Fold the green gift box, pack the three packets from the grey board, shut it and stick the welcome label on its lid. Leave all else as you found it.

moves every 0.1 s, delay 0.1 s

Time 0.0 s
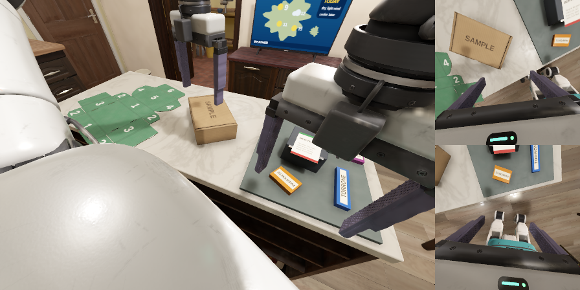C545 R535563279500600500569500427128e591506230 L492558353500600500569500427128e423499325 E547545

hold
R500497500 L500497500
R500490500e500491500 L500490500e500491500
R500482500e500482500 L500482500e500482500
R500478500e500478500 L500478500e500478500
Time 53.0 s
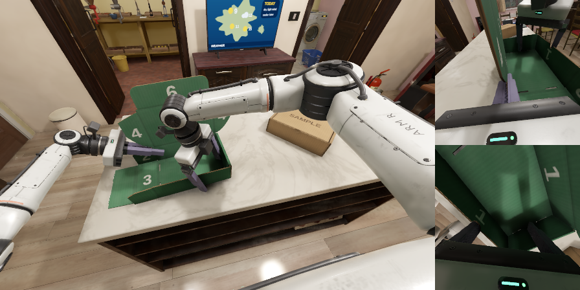C546 R499620327528596503538486592119e553538316 L453614348589540523525499403003e402583258 E486546

hold
R506505501499504501500
R505509501498504504500
R505511500498504506500
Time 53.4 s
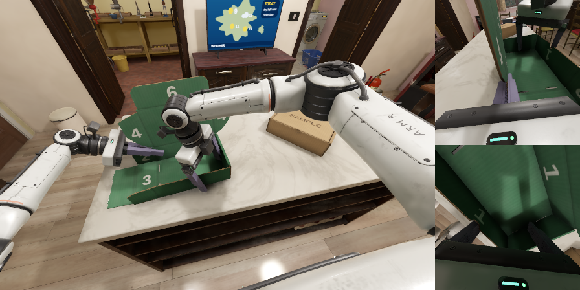C546 R499621327525597502539488591119e554539316 L453615348588542522525499403003e402583258 E486546

R502511499498504505500
R493507497
R485502495499503499500
R486499495
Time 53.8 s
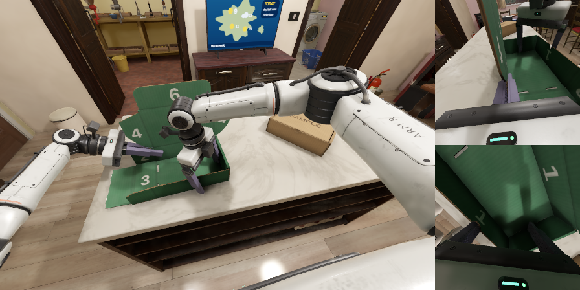C546 R496624326520598500541491591120e556541316 L451615347587543522525500403003e401583258 E486546

R491496497501501500500
R496494499504501500500
R498491499508501501500e502489500
R500487499513500503500e507481500
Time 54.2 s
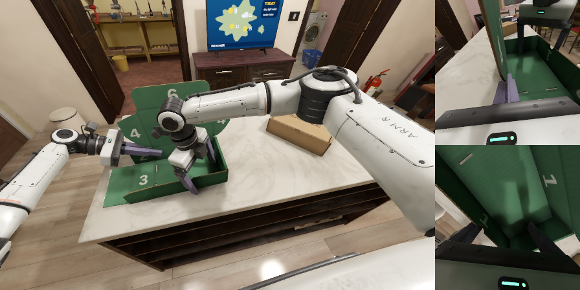C546 R492622325520598504542488590120e552541316 L451615347588543522524500403003e401582258 E486546

R501482499515500504500e509480500
R501475500512500503500
R501472502508500502500
R502479502
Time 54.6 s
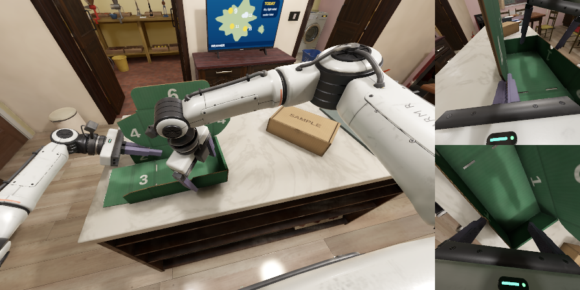C546 R492613325515596523543472586120e555533316 L451615347588543522524500403003e401582258 E486546

R502489502
R503496501
R506498502
R513499503
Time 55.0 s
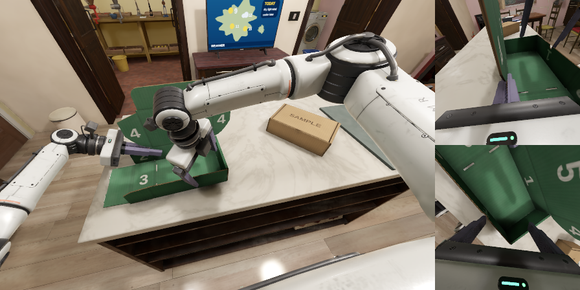C546 R494608326515596525543471586120e557529315 L451615347588542523525500403003e401582258 E486546

R519500505
R514503503
R505505501
R500508500
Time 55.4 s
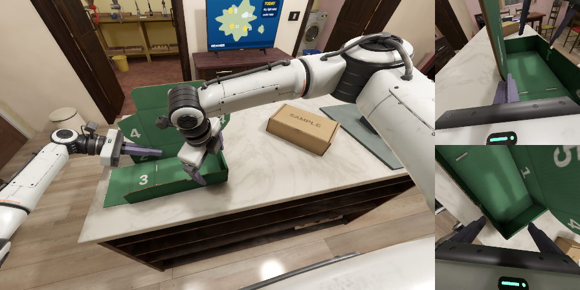C546 R499609327514596525543472586120e563529316 L451615347588543522525500403003e401582258 E486546

R499510500
R500511500
R500511500
R500512500
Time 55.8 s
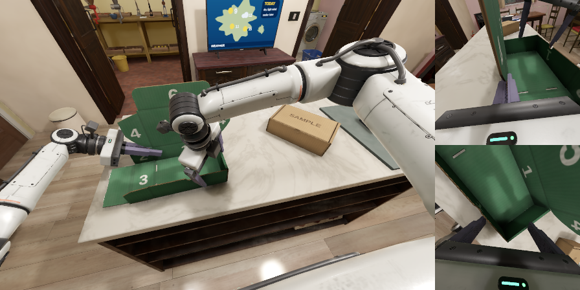C546 R499612328515595526543470585120e562531316 L451615348587543522525500403003e401582258 E486546

R500513500e498502500
Re500502500
hold
hold
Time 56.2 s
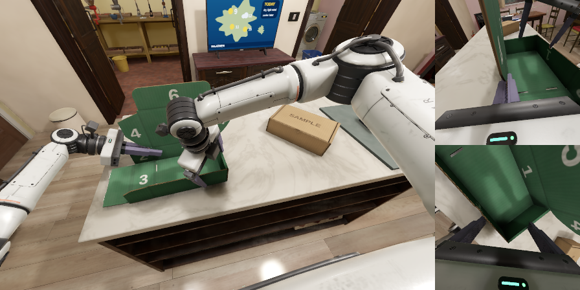C546 R499612328516595528543467584121e561530316 L451615348587543523525500403003e401582258 E486546

hold
R500500499
R499491499
R497488498497500503500
R496489497499500504500
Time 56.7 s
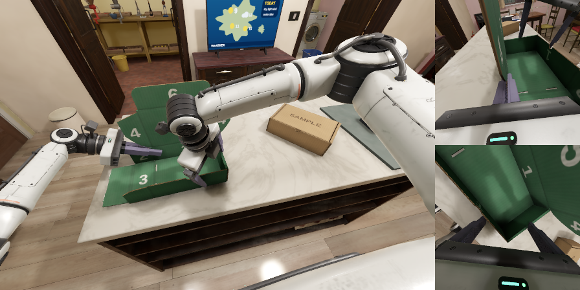C546 R499610327516595526543470585120e562529315 L451614347588543522524500403003e401582257 E486546

R492493496502498507500
R489497496504497511500
R488498495504497512500
R489499495504497512500
